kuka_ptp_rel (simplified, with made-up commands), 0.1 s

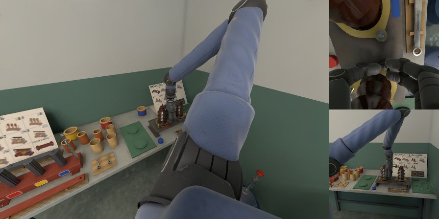R joints 16 127 -55 119 -44 16 -31, 325 -784 76, 1 0 -100, -69 72 0, 9, tips 0 -18 159, 15 11 160, -15 15 161. Torso joints 612. Base. Head -68 32. Camera 86 -92 641, 32 -78 -53, -93 -38 0

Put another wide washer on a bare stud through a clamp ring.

GRIP(22.1)
SET_thumb({thumb_x 0.0, thumb_y -2.2, thumb_z -0.9})
SET_index({index_x 0.0, index_y 6.1, index_z -0.1})
SET_middle({middle_x 0.0, middle_y 3.9, middle_z -1.0})
